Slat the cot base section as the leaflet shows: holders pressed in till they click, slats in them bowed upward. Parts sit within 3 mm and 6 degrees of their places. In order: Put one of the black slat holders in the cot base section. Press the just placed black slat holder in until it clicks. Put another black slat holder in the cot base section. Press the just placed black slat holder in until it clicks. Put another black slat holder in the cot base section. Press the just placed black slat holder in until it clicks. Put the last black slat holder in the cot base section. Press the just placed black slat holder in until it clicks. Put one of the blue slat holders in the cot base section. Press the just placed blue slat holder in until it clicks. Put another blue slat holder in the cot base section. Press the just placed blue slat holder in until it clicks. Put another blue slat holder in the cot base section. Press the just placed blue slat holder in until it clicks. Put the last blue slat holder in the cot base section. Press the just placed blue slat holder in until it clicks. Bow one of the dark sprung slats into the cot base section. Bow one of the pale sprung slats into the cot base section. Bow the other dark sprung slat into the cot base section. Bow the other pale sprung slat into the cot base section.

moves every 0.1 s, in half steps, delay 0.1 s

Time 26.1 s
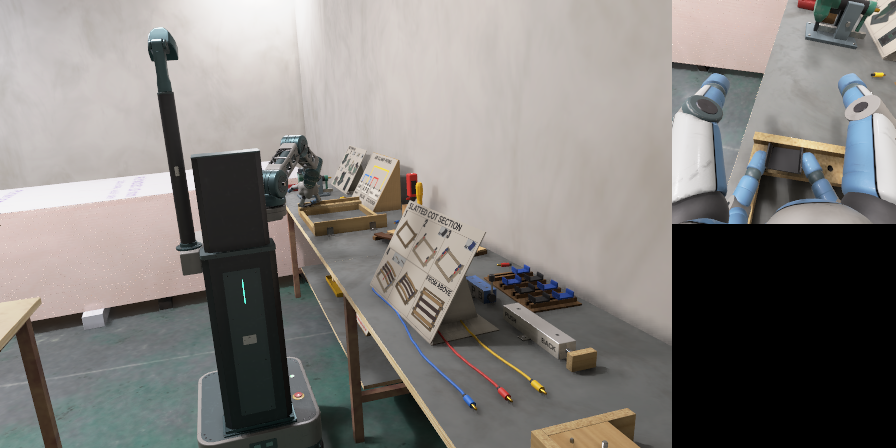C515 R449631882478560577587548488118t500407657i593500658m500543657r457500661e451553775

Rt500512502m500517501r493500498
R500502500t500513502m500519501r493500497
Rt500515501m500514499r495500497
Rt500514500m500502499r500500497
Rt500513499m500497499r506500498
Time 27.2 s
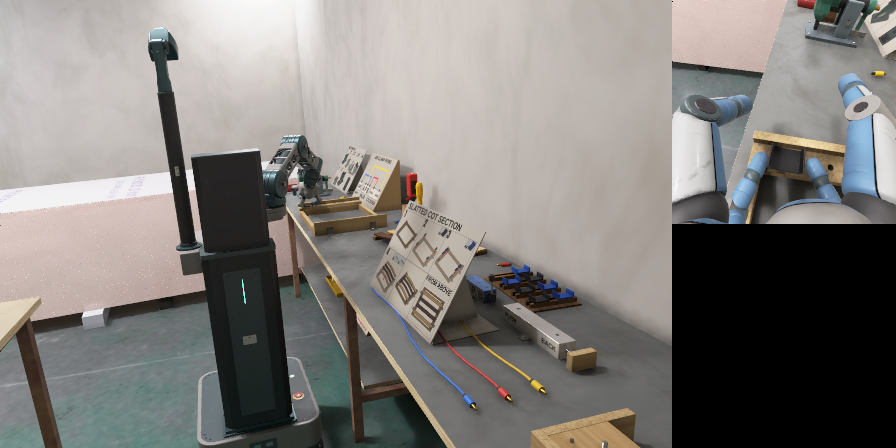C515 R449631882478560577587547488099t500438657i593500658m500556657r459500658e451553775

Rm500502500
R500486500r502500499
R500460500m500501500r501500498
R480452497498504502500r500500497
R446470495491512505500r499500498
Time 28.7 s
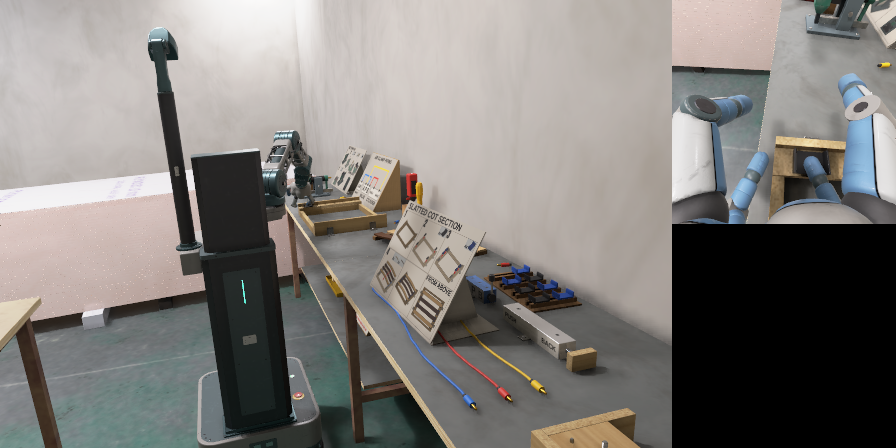C515 R441631880483563576585548480093t500438657i593500658m500550656r459500657e444548775

Rm500515501
R492516501m500518500
R494498501m500520500
R496478499m500519500e503492488
R500456498m500516500e503482480
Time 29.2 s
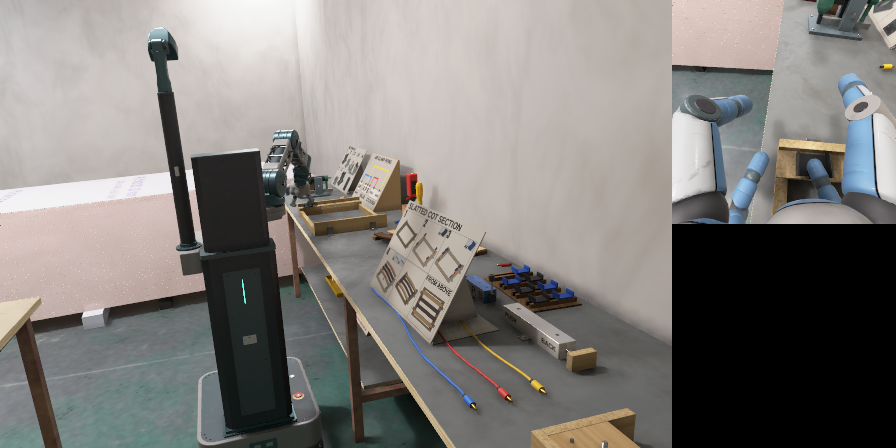C515 R440630881482563575585548480102t500438657i593500658m500559656r459500657e443547775

R501436496m500507501e499472474
R482422486502494502500m500493501
R465416473500488500500m500489501
R451414459500484500500m500489500
R442418452500482500500
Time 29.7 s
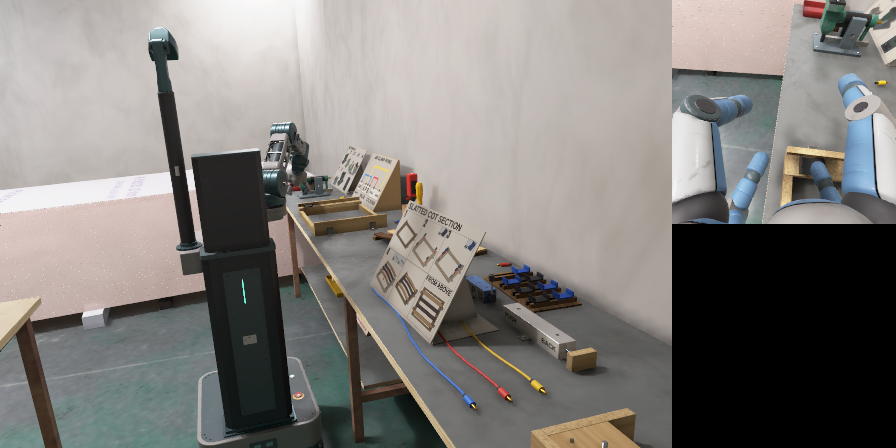C515 R435612877478563575586549484106t500438657i593500658m500563657r459500657e442539768

R436422448500480500500
R436422446500478500500
R434422445500478500500
R436424448500478500500
R436424448500480500500
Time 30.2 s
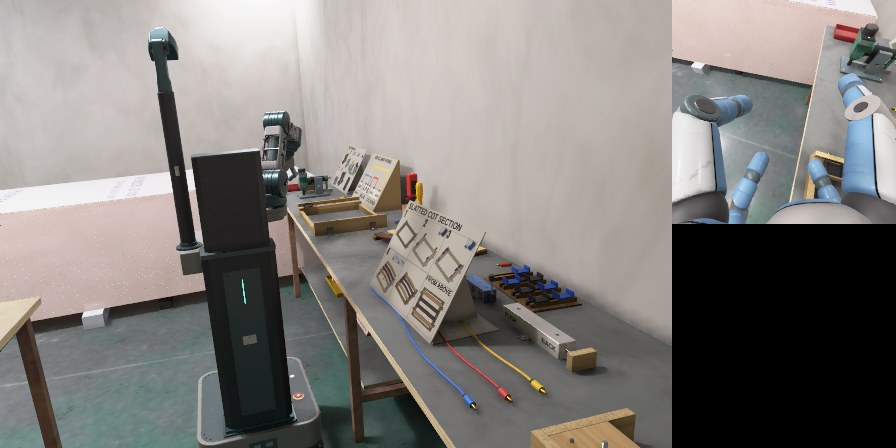C515 R419591863465562570587549500101t500438657i593500658m500558657r459500657e438526753

R436422448500480500500
R436422446500478500500
R438424448500478500500e493488461
R445434455500482500500e496492469
R454444462500484500500
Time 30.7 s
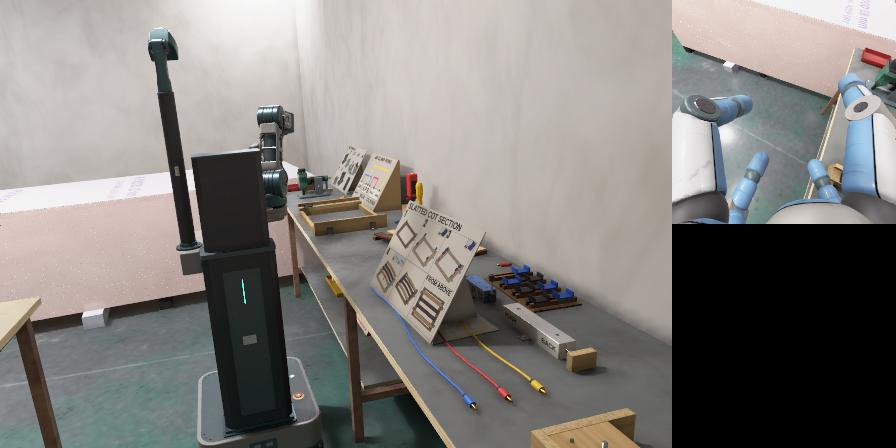C515 R402571849453562563586549516101t500438657i593500658m500558657r459500657e434520740

R467460472500488500500
R476474483498492500500
R487486490
R496496498500498500500
hold
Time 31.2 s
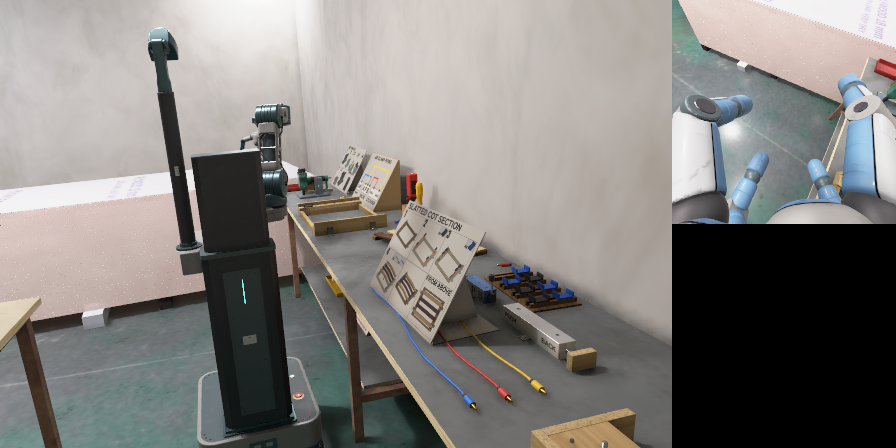C515 R396564843449563559585548522101t500438657i593500658m500558657r459500657e433519736

R500500500
hold
B499500500
B494500500
B487500501
B481500501
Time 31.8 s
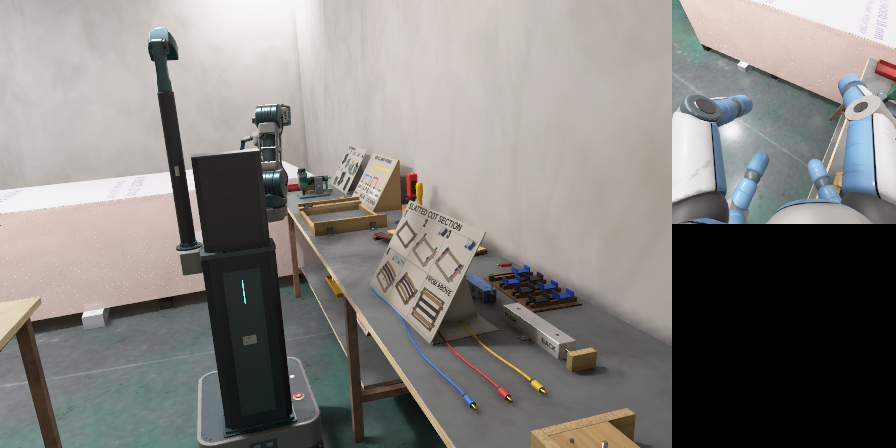C515 R396564842449562559585548522101t500438657i593500658m500558657r459500657e434519735

B475500501
B469500502
B463500502
B457500503
B451500503
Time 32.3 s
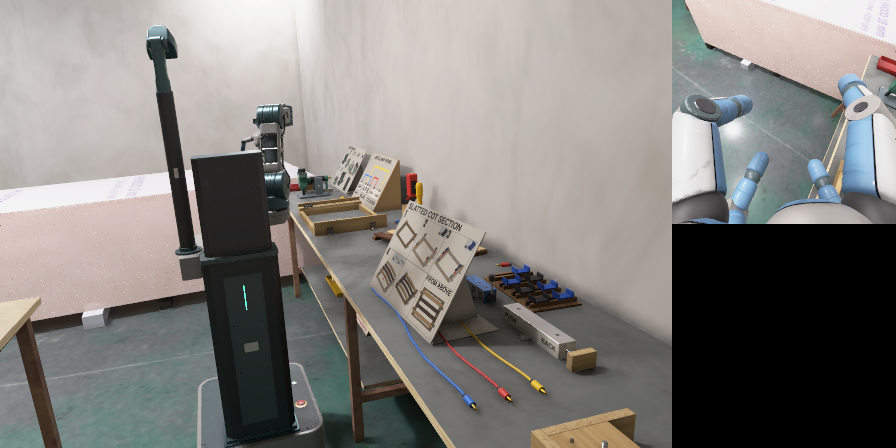C515 R399564828449562559585548522101t500438657i593500658m500558657r459500657e437519721

B447500503
B443500502
B439500503
B436500503
B433500503
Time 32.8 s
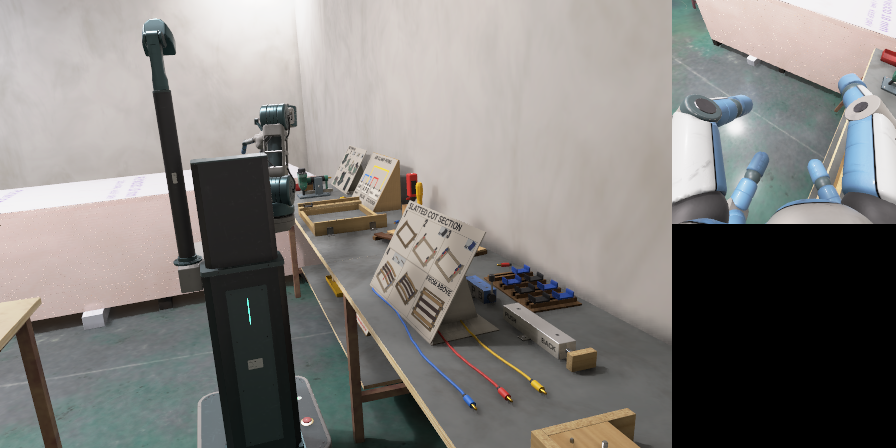C515 R406564799448562559584548523101t500438657i593500658m500558657r459500657e445519692

B430500503
B429500503
B428500503
B428499503
B428499504
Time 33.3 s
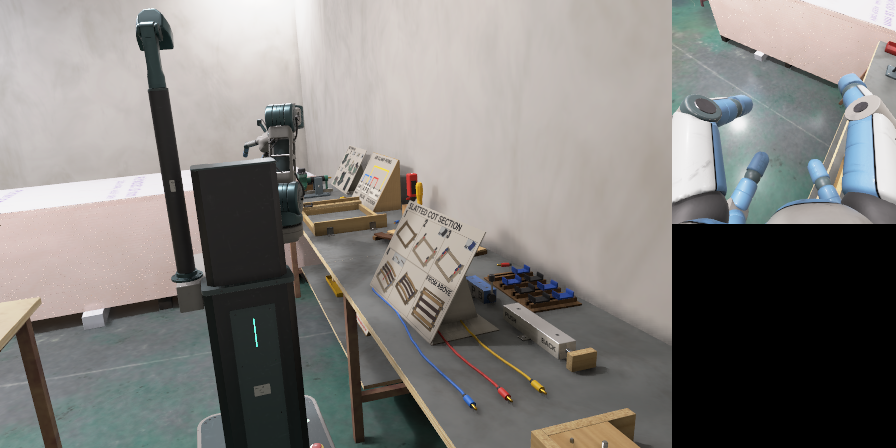C515 R415564762448562558584548524101t500438657i593500658m500558657r459500657e455519656

B428500502
B430500500
B432500502
B434500503
B437500503
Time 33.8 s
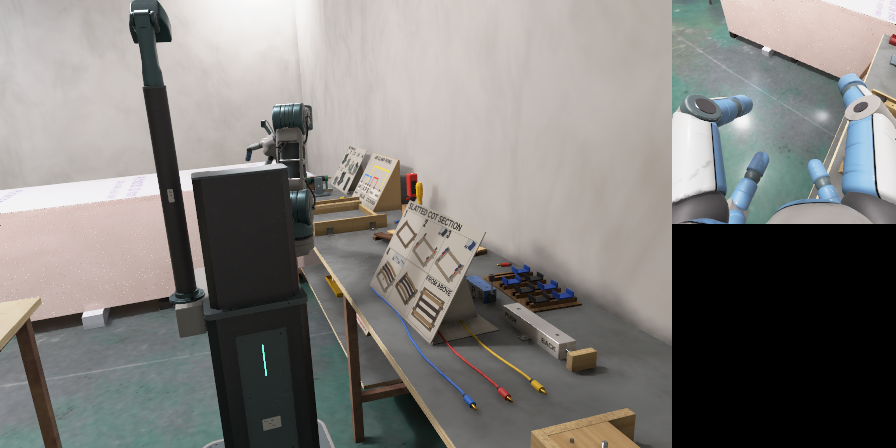C515 R425563725447562558584548525101t500438657i593500658m500558657r459500657e465519619

B442500503
B446500503
B450500502
B455500502
B460500502
